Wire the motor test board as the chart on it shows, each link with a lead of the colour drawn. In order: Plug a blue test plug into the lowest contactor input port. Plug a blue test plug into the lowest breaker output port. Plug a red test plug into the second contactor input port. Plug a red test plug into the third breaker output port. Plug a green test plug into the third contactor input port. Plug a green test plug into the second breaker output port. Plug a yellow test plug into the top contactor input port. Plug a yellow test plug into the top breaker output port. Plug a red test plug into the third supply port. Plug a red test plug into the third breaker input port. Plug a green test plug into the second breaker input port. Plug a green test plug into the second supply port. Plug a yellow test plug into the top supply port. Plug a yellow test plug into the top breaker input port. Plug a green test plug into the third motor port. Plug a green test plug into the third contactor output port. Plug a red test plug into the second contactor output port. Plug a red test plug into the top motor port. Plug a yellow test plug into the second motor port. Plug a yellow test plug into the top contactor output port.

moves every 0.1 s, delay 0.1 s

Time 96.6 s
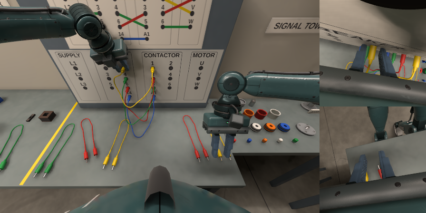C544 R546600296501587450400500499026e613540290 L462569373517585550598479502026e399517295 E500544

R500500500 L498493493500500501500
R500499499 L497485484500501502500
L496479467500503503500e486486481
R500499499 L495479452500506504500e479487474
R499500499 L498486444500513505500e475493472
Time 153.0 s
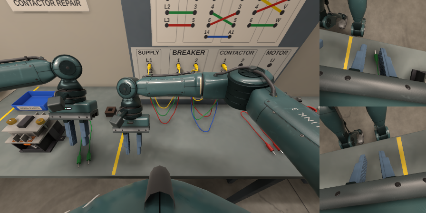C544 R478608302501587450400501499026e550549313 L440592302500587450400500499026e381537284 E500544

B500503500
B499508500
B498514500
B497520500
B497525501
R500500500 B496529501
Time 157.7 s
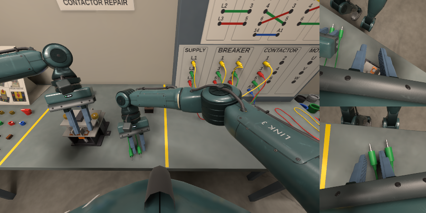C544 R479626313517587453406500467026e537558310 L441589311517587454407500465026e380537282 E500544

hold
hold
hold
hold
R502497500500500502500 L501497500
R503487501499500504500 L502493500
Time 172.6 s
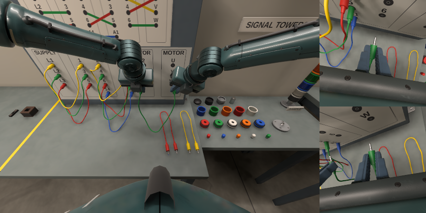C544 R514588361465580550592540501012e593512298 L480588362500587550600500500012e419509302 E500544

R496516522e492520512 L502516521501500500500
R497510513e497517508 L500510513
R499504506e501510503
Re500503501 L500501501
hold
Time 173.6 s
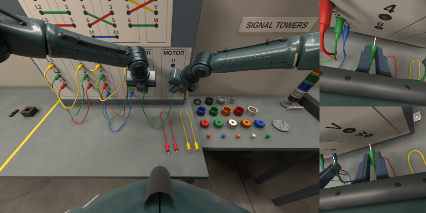C544 R513595372464581547591540500012e589523304 L483595372499589546600500501012e425518307 E500544

R500500504 L500500509
R500500507 L499498510
R501500509 L500500509
R500500508 L500500508
R500500506 L500500507
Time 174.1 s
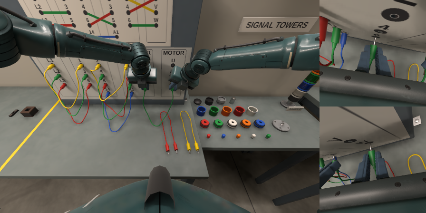C544 R514595375464581546591540500012e589525305 L483595377500589545600500501012e428519309 E500544

R500500506 L500500506
R501501505
hold
hold
R501501507 L500500508
R501501511 L500500512
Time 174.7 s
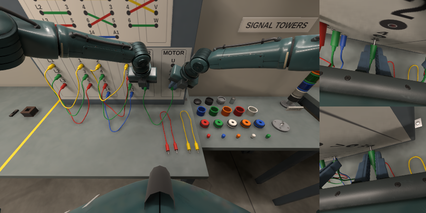C544 R513595377464581546591540500012e588526306 L483595378499589545600500501012e428520309 E500544

R501501515502501500500 L500500516502500500500
R501501516503502500500 L500499517504500500500
R501501516503502500500 L500499517
hold
L500499512504500499500
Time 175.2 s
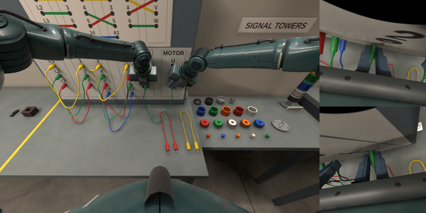C544 R513595380464581546592540500012e586528308 L483595382499589545600501501012e430522311 E500544

hold
hold
R501500507501500501500e499497500 L500499507502500499500
R501500503500500501514 L500500503501500499514
R501500502 L500500502
R501501501500500500500
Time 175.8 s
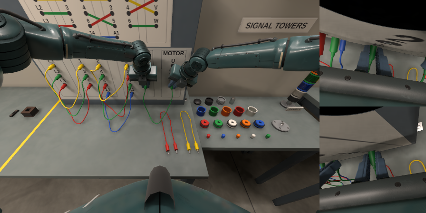C544 R513595380464581546591541500014e586527307 L482595381499589545600500501018e430522310 E500544

hold
R501499499 L501499500
R503493494500500499500 L501493494
R506485485501499498500 L500485485500501501500
R507479468502498495500 L497479468501503501500e483475487
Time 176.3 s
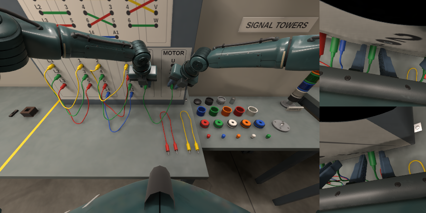C544 R514594379464581546592540500026e587526306 L483594380500589546600500501026e429521309 E500544

R508478454502495492500 L495479454502506500500e474470481
R508483447502489490500 L495485446502512500500
R510491446503483490500e522481478 L497492445502518500500
R512498450503476490500 L502499449501525500500
R513502456503470490500 L506503455500530499500
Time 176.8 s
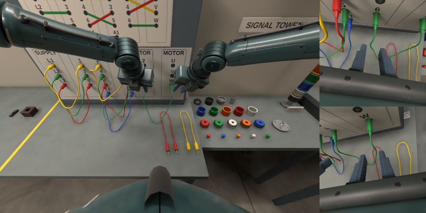C544 R519585357469584545595527516026e597514296 L481585358507587548599501484026e415509301 E500544

R514505462504466491500 L509506460499534500500
R514507465504464492500 L510507464499535500500e477507489
R514507468504464494500 L511508467499536500500e481508491
R514507470505464495500 L511508470499536500500e484511495
R513508473505463496500 L511509473499536500500e488515499
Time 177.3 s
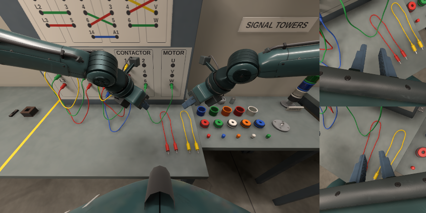C544 R526587337459586530572511568026e612518286 L486587338534587537573500432026e402512294 E500544

R512508474504462497500 L512510474500536500500e491518502
R512508476504461498500 L512511476500536500500e495520505
R512508478504461499500 L512511478499536500500
R512508479503461499500 L513512481499536500500
R511508481502461499500e500509503 L513513482500536500500
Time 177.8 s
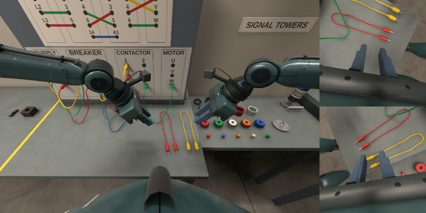C544 R532591323450586505514503599026e620528279 L492592325549587509519500402026e398521296 E500544

R510507482502461500500e496505507 L512513483500536500500
R510507482502461500500 L512512485500535500500
R510508483501460500500 L513513486500535500500e523517517
R510508485500460500500 L513514486500535500500
R510508485500461500500 L512514487500535500500
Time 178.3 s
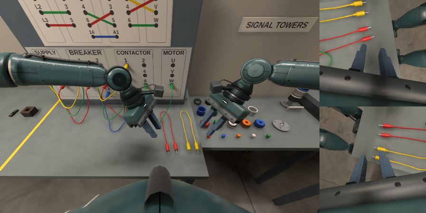C544 R538594314457587474448500585026e619532282 L498599316545587478458499409026e405533304 E500544

R510509486501461500500e487502516 L511514488500535500500
R510511487501461500500e485501517 L511516489500535500500
R509512490500461500500e482502519 L511518490500535500500
R508517494500462500500e480504520 L509522492500534500500
R507522500500464500500 L507525496500533500500
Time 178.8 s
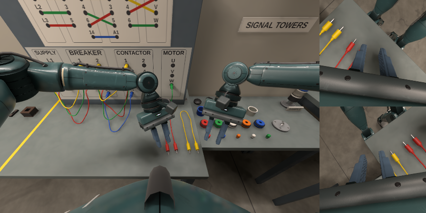C544 R543599307484586452405500531026e611533291 L504607310524586456412499452026e422541311 E500544

R505524506500473500500 L504526509500525500500
R502523510500483500500 L502524520501516500500e528513503
R500516508501492500500 L500516522501508500500
R500508503501497500500 L500507517
hold
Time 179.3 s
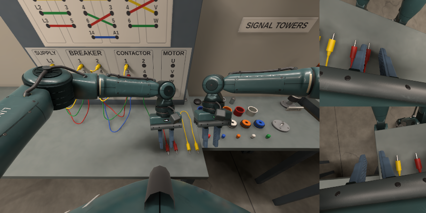C544 R545610310505586450401500490026e602538299 L506619315506586450401500489026e438549314 E500544

R500500500 L500500503
hold
L500500501500500500500
hold
hold
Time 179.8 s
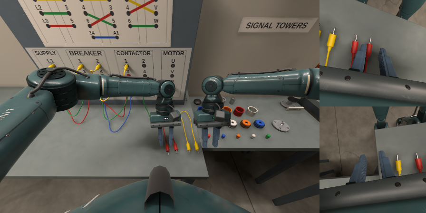C544 R545611310505587450401500489026e602538299 L506619317505586450401500489026e439550314 E500544

L502503499500499500500
L503507498500498500500
L504511498501497500500
L504513499
L503513499500499500500
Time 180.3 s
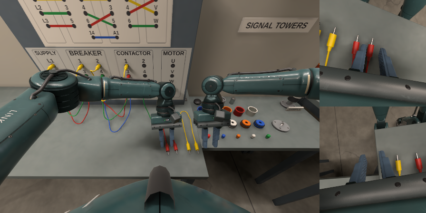C544 R545611310505587450401500489026e602538299 L507622317507587450401500487026e439552314 E500544

L501513500
L500509500
L500506500
hold
L500502500
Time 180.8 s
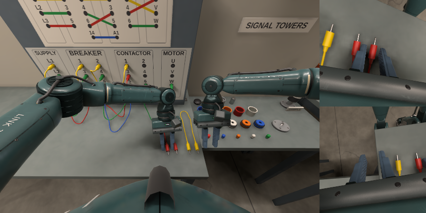C544 R545611310505587450401500489026e602538299 L508627317507587450401500486026e441555313 E500544

hold
hold
L500501500
L500500501500500500474
hold
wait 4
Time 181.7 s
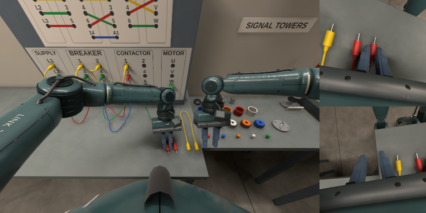C544 R545611310505587450401500489026e602538299 L508627317507587450401500486012e440555313 E500544

L500498499
R500500499 L500490494e496491501
R499500499 L499482488500500498500e490486502
R496501499500499500500 L495482482501500491500
R491502499 L490485480502500482500
R484504500500499500500 L486488487503500475500
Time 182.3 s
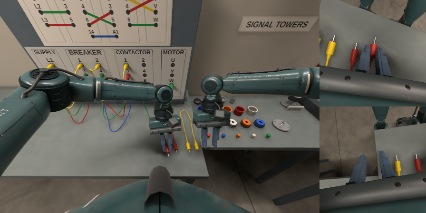C544 R544610309505587450401500489026e602538299 L506620311514586452401508486012e435550313 E500544

R479506500500498500500 L485490495503500471500
R471508500500497499500e474503516 L485493500503501470500e443519475
R462510501500497499500e465504519 L485494501503501471500
R456511505500497500500e458507520 L487495500503501475500
R457511508500496501500 L490497500502500481500
